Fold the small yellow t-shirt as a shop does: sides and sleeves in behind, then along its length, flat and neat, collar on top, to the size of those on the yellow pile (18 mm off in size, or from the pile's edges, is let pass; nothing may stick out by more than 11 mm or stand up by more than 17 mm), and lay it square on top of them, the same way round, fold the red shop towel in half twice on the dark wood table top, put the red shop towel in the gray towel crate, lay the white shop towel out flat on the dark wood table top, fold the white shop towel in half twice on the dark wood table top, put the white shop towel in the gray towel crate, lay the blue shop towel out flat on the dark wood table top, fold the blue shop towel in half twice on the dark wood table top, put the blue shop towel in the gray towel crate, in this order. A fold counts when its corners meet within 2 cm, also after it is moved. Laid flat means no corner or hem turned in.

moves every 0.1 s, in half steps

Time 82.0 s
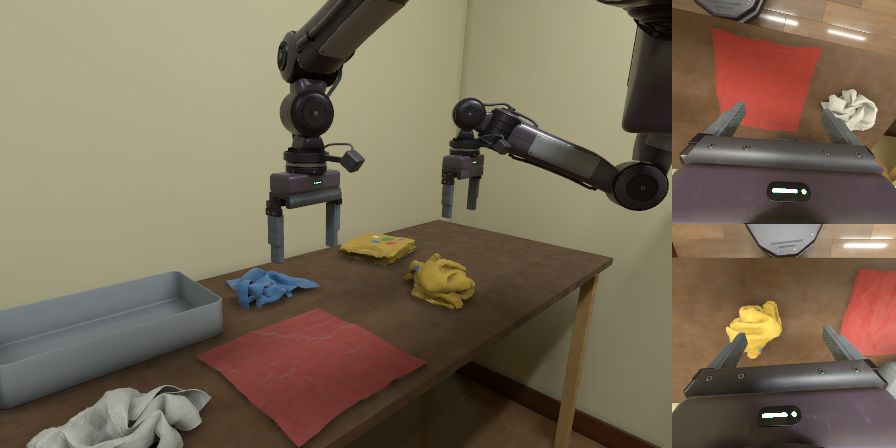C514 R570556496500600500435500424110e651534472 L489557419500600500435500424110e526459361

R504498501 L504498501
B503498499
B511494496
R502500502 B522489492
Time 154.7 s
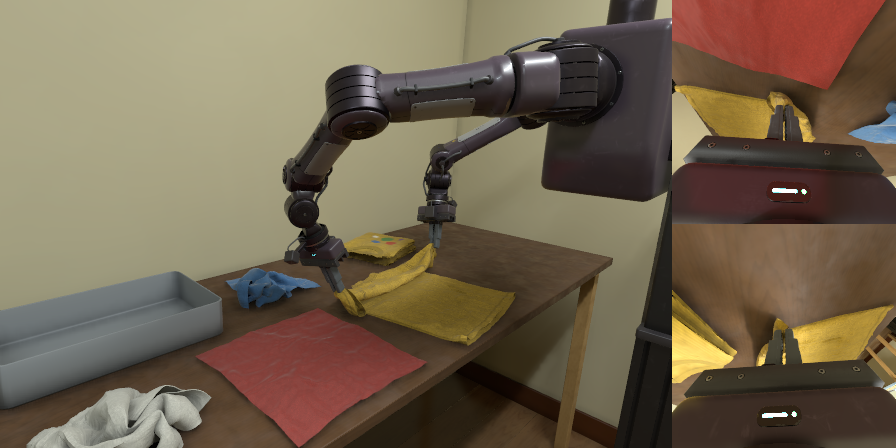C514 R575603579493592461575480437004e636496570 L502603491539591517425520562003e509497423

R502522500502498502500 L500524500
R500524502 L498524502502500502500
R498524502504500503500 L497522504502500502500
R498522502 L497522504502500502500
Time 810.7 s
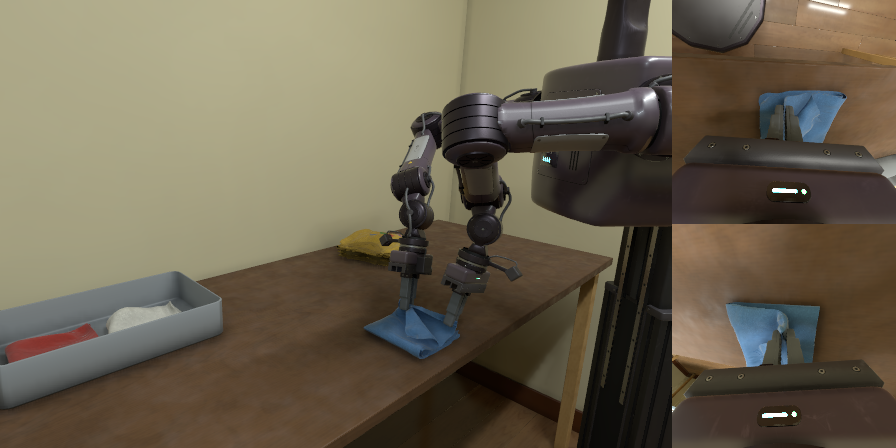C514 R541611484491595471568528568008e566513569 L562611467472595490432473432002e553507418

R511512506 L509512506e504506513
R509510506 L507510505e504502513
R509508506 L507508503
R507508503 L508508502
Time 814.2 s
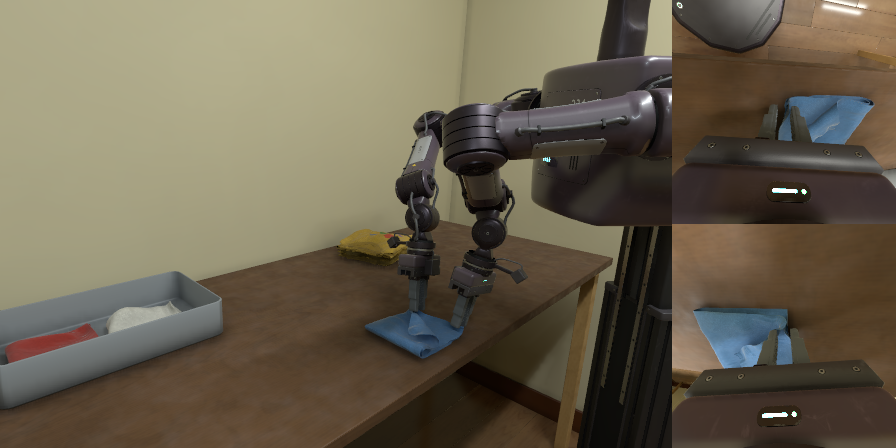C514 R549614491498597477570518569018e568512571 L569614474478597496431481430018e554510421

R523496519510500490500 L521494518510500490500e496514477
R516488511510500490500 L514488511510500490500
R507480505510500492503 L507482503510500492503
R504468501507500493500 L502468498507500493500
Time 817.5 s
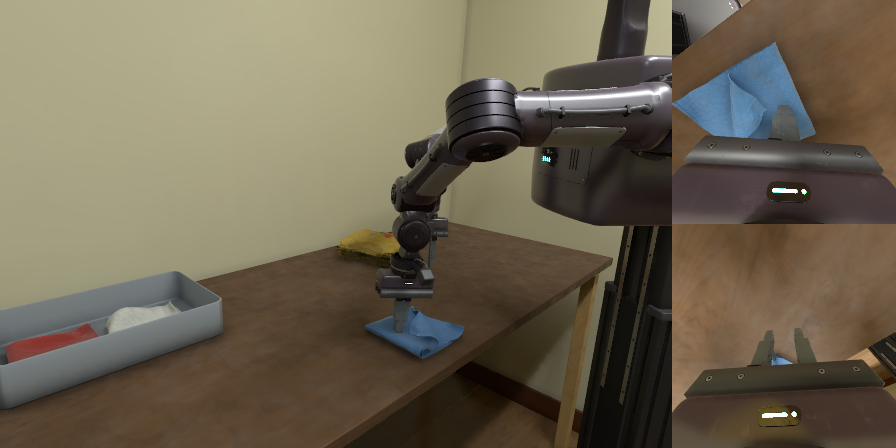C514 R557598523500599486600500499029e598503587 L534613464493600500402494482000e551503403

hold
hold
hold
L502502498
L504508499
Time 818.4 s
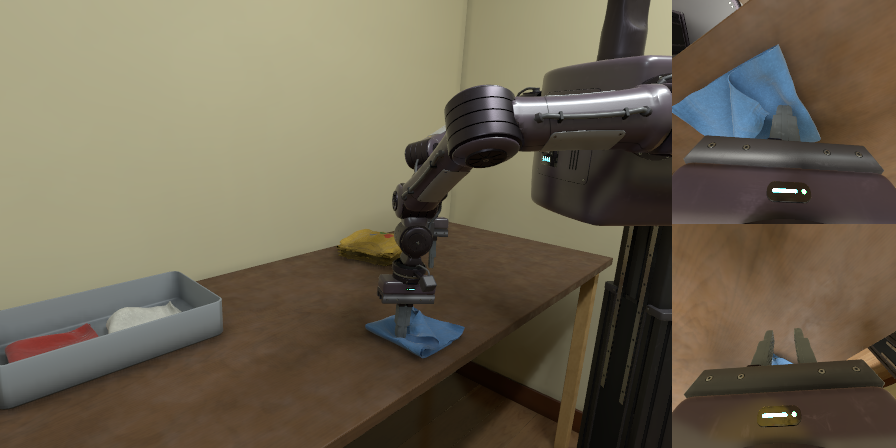C514 R557598523500599486600500499029e598503587 L536616464493600500402493482000e551505403

L520500502
L526498503
L528498503
L528498503
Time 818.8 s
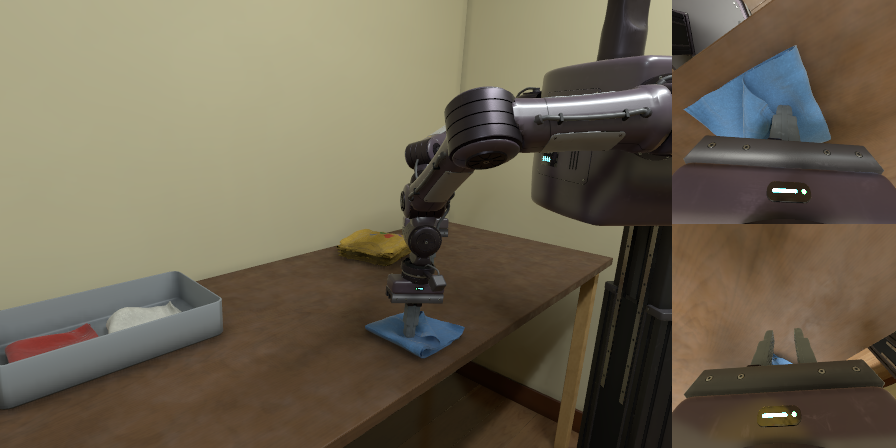C514 R557598523500599486600500499029e598503587 L541616465493600500402493482000e551506403

L528500503e500500508
L530498504e500498510
L530498504
L530498504
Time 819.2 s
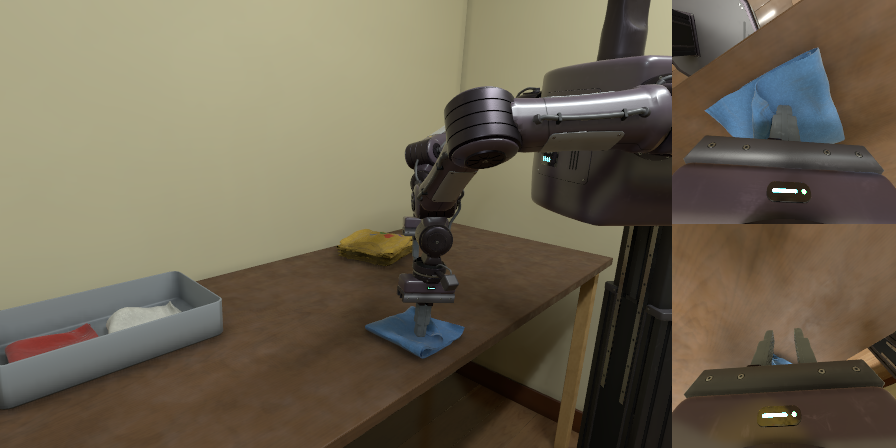C514 R557598523500599486600500499029e598503587 L547616466493600500402493482000e551505404

L530498504
L532500504
L532500504
L534498504
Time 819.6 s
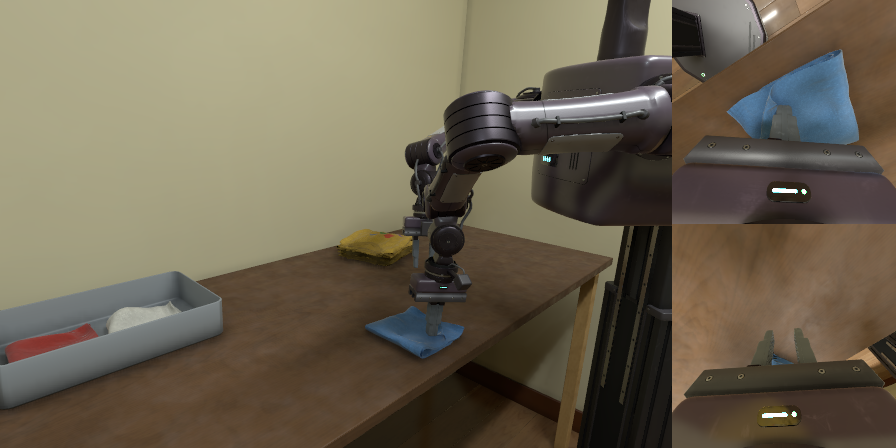C514 R557598523500599486600500499029e598503587 L553616467493600500402494482000e551507405

L536498505
L536500505
L532500504
L522498502
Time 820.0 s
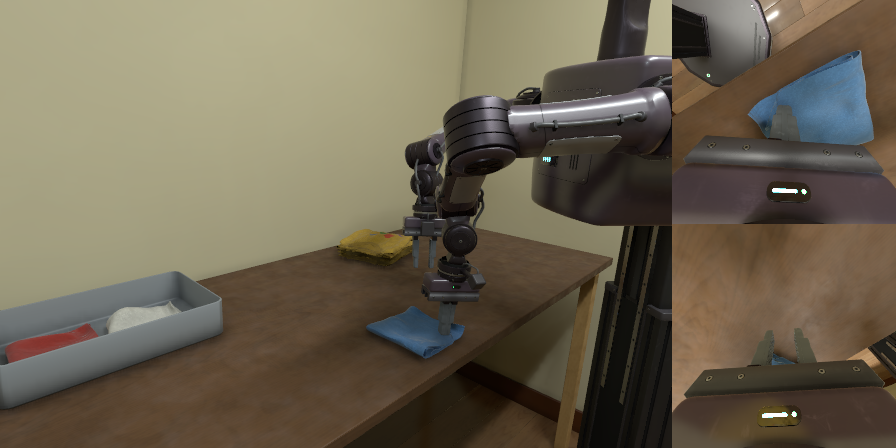C514 R557598523500599486600500499029e598503587 L560616468493600500402493482000e551508407

L512498500e499496504
Le499494504
hold
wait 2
L508500500
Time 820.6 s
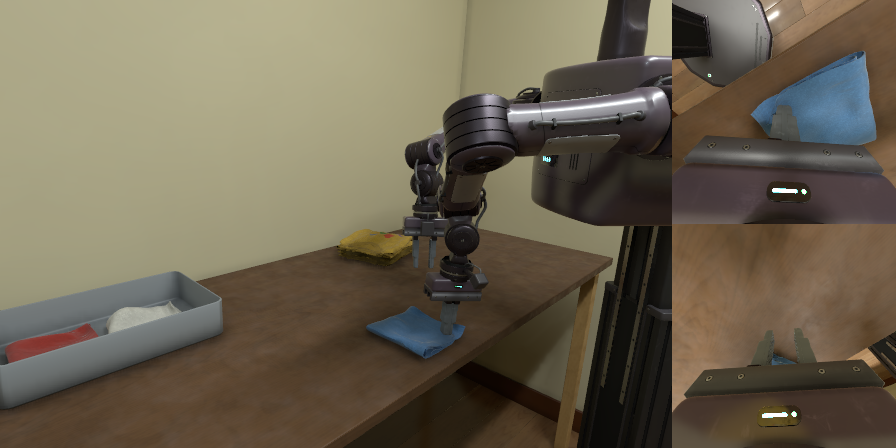C514 R557598523500599486600500499029e598503587 L561616468494600500402494482000e551507407

L514500501500500498500
L520500502501500496500
L524498503501500494500
L528498503501500494500
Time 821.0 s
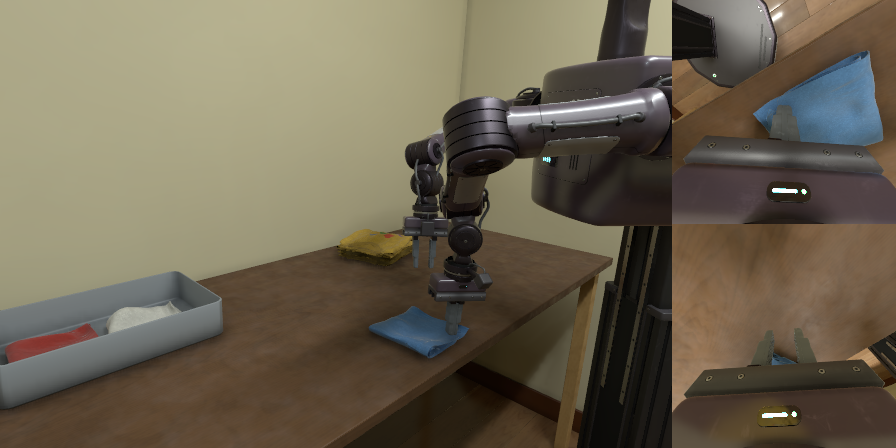C514 R557598523500599486600500499029e598503587 L564616469496600500402496481000e551509408

L526500503503500494500
L522500502
L516500501500500498500
hold
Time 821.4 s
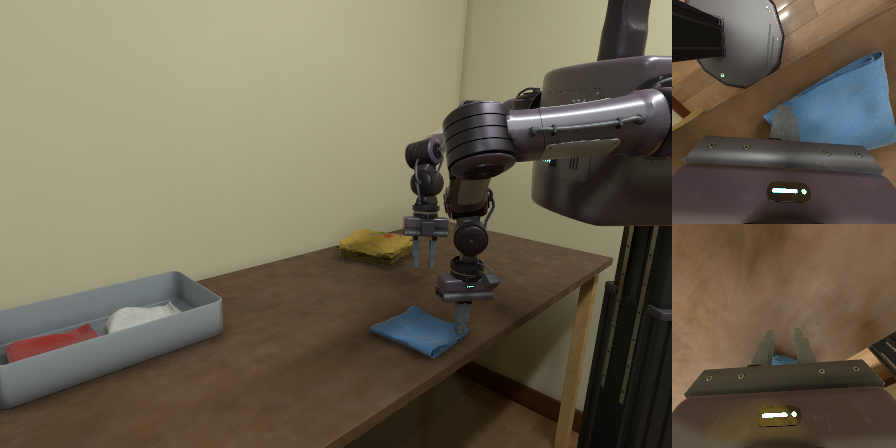C514 R557598522500599486600500499029e598503587 L569616470499600501402499482000e552510408

L504498499500500498500
L502498498
hold
hold
L502500498
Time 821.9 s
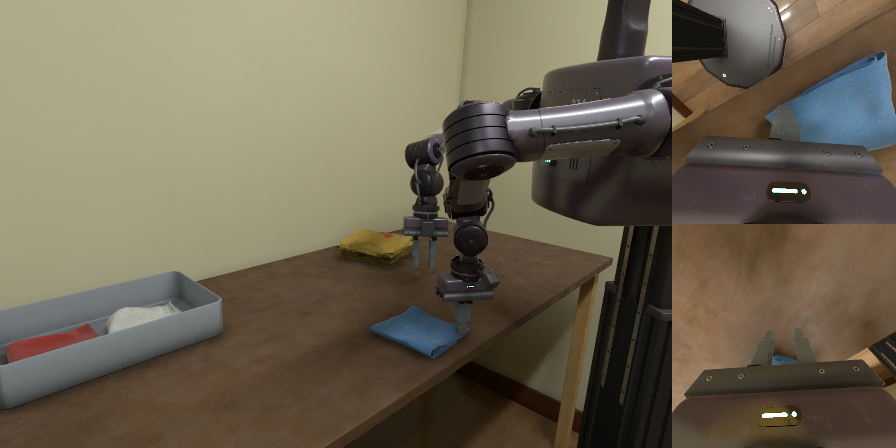C514 R557598522500599486600500499029e598503587 L569616470500600501402500482000e552510407

L502502498
L502504498
L500504498
L500504498
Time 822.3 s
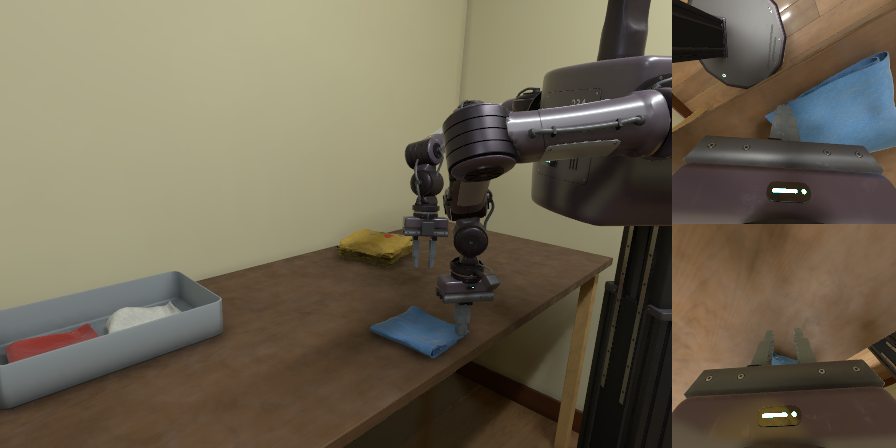C514 R557598523500599486600500499029e598503587 L569617470500600501402500482000e552511408

L502504498
L502504498
hold
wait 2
L502498498
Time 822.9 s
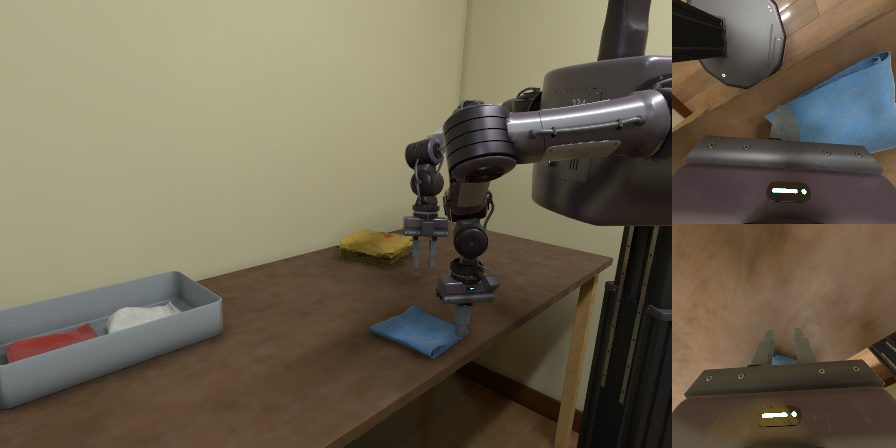C514 R557598522500599486600500499029e598503587 L569618470500600501402500482000e552511408

L500496498
L500490498
L502482498500502502510
L503476496502504502508
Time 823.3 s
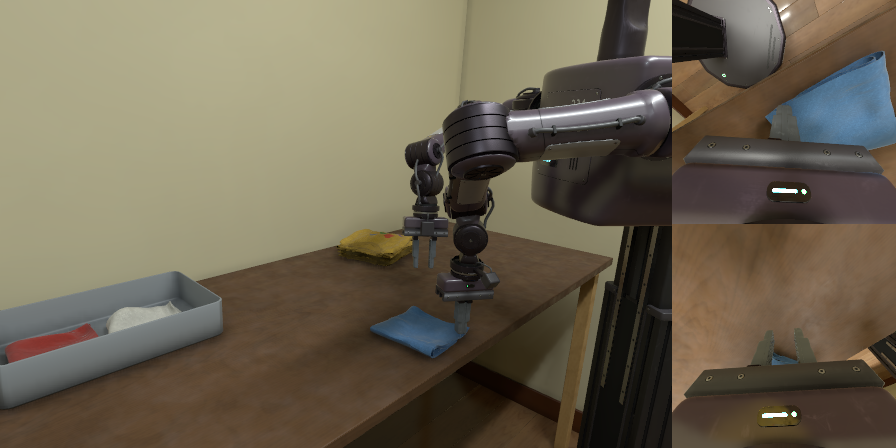C514 R557598523500599486600500499029e598503587 L569616470500600501402500482000e552510407

L501474494504508501516
L496470487504510501500
L494466480504512501515
L491462472504514499500
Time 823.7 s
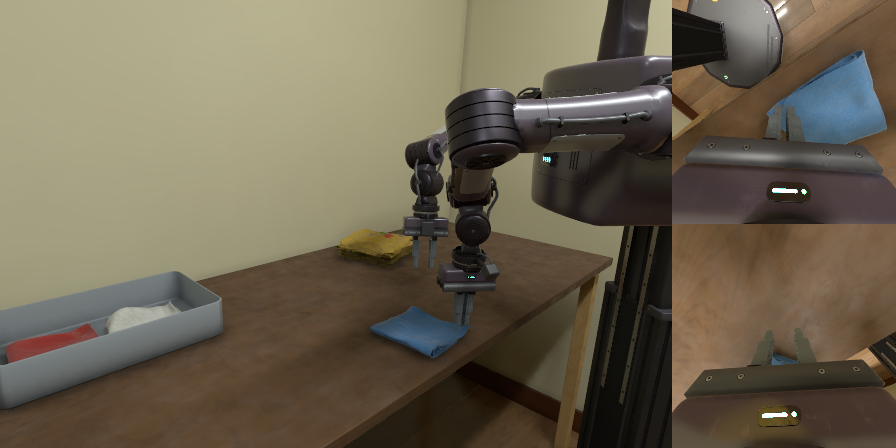C514 R557598523500599486600500499029e598503587 L568609467499600504401499489006e551505402

L490462468504512499524
L491466472504510501500
L494474477502508500500
L498486487
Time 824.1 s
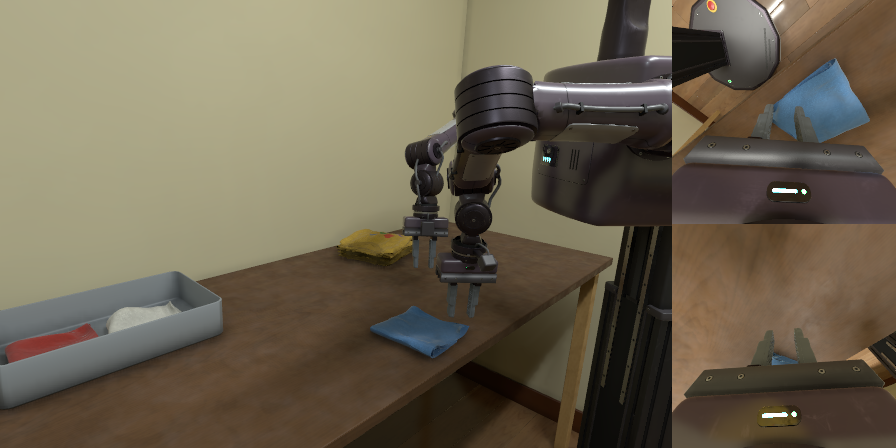C514 R557598522500599486600500499029e598503587 L566602462500600507400500497030e551499393

L501496496
hold
hold
hold
hold
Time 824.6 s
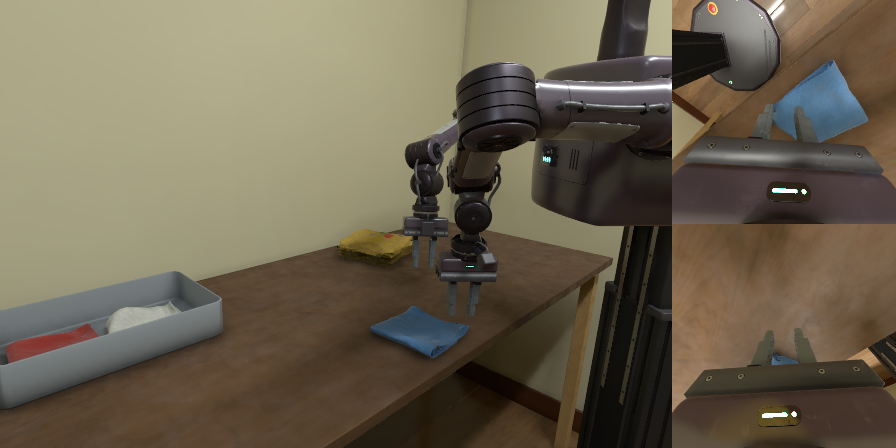C514 R557598523500599486600500499029e598503587 L566602461500600506400500498030e551499393

B499503495
B499508485
B498515474
B497520464
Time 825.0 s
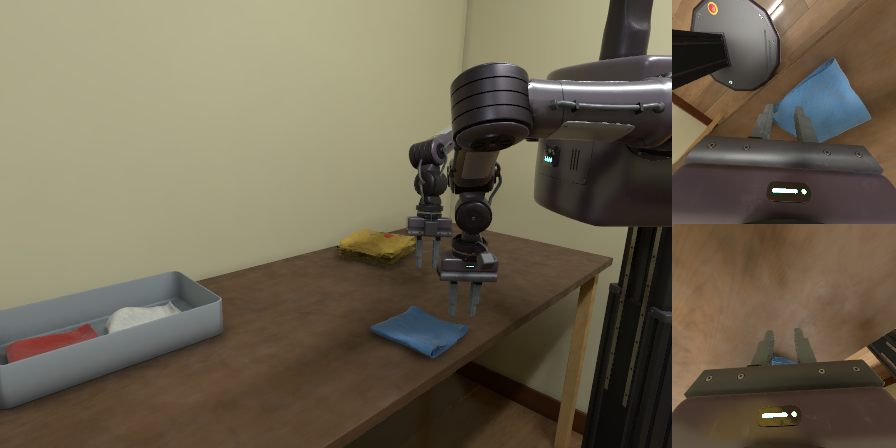C514 R560598523499599486600500495029e604503585 L566602462500600506400500502030e550499393

B496526455
B496530446
B496535439
B496538433
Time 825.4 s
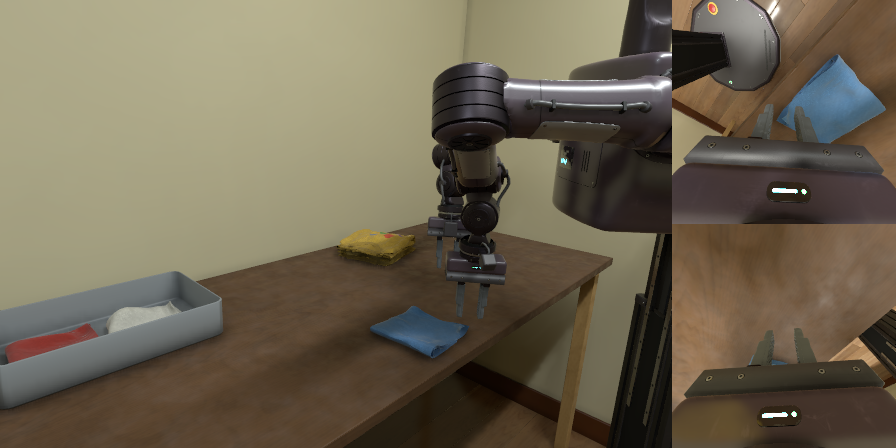C514 R574598521497599486598500479029e627503576 L570602460501600506402500518030e543499395

R500500498 B496541428
B496542424
B496544422
B496544421
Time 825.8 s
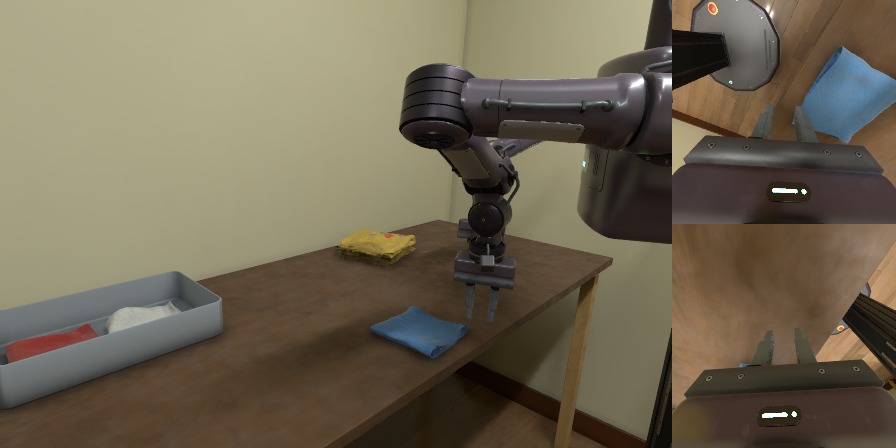C514 R592598516494599487590500457029e657503557 L575602457503600506408500540030e533499400

B496543422
B496542424
B495541428
B496538433
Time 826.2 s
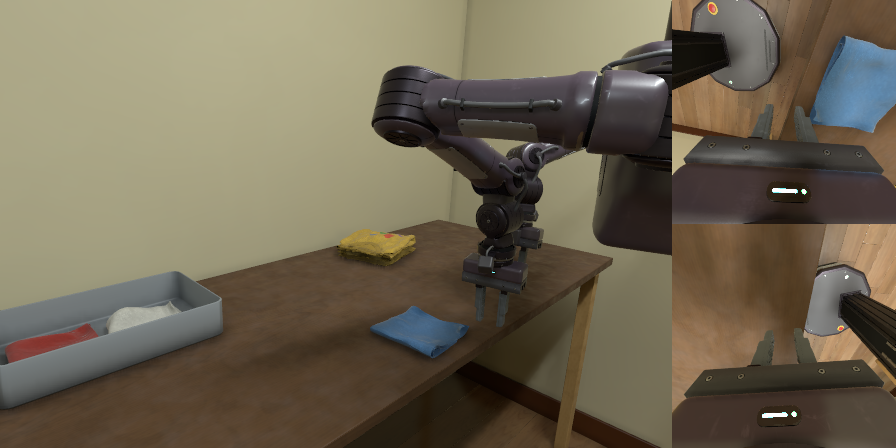C514 R610598507491599489578500438029e682503532 L579602453504600505420500560030e525499408

B496534439
B496529446
B497524456
B498519465
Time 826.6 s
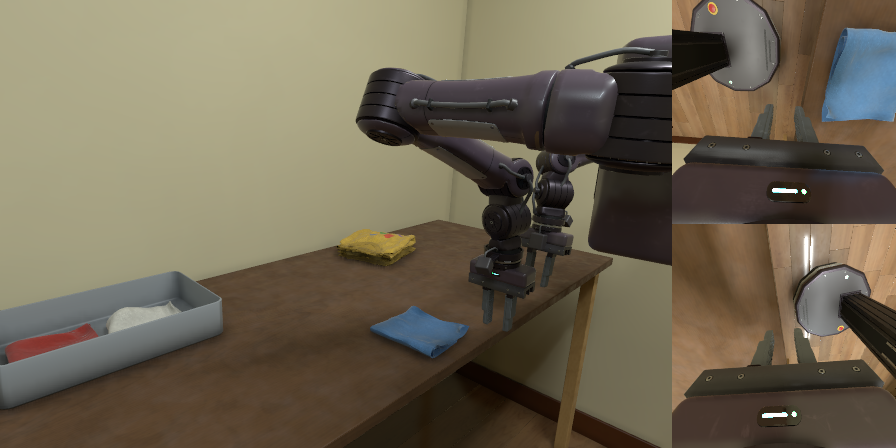C514 R620598497490599491567500425029e696503510 L581602449505600504431500572030e521499414

B498514475
B498509485
hold
hold
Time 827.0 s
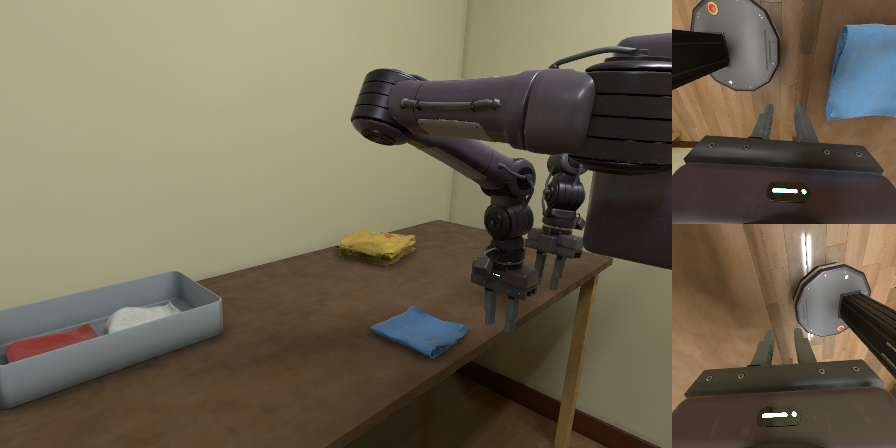C514 R623598494489599491563500422029e700503503 L582602448505600504435500576030e520499416

hold
hold
hold
hold
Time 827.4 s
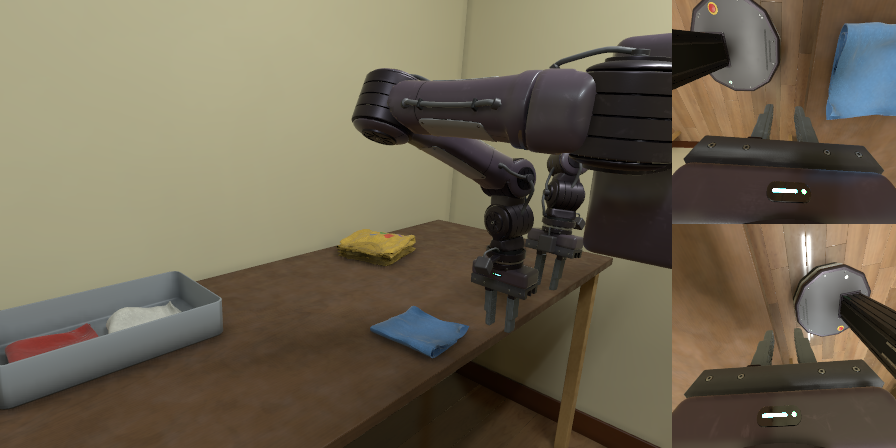C514 R623598494489599491563500422029e699503503 L582602449505600504435500576030e519499416

R486500487504498503507 L493500495506500503505
R472502478507498507517 L485500493509500506516
R455506467512496512500 L477502492515498507500
R443506458515496517528 L469504490518498510526
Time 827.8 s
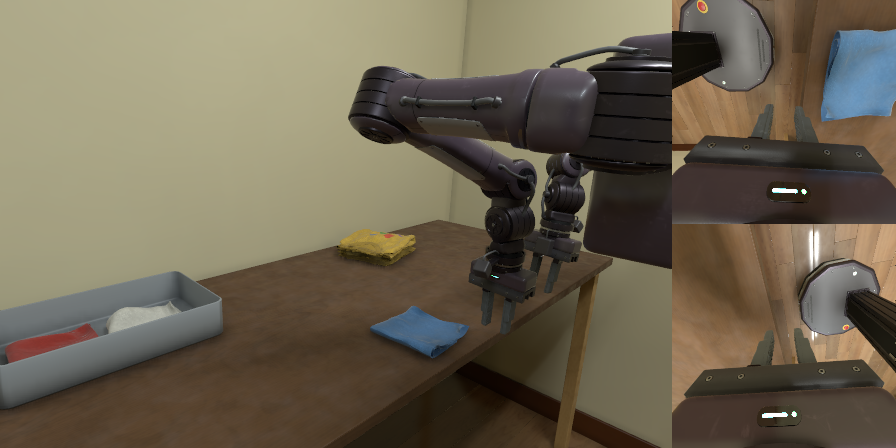C514 R619599491486599495564505423029e696504505 L579602448502600509435495575030e518498414

R436506453515496517500 L465504489520498512500
R436506453515494517521 L467504490520498512537
R435508455515494517500 L467502490520498512500
R437506455515496517511e433526528 L467502490520500512540
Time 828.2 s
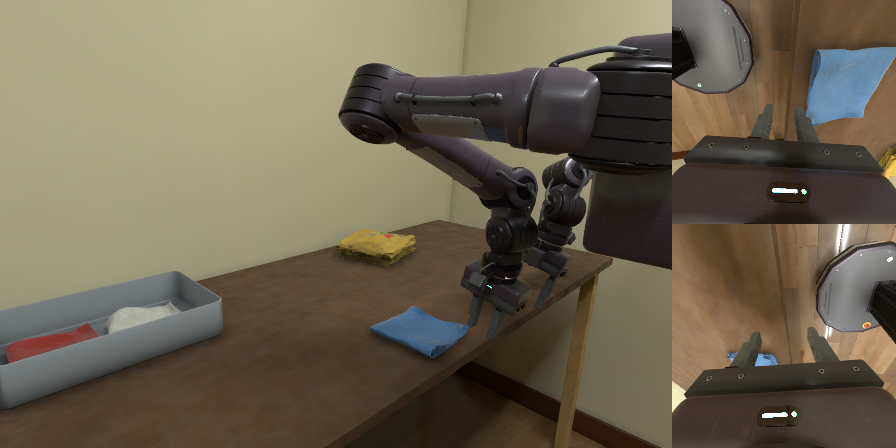C514 R603601481471596506565524428067e685509512 L571603446492596526435476572038e515498410

R438506453515494519500e433526522 L467502490520498512539
R438506453515494519510e428528517 L467502490520498512535
R437504455515494517500 L468502488520498512500
R435504455515494517511 L468502488522498512517e492500490
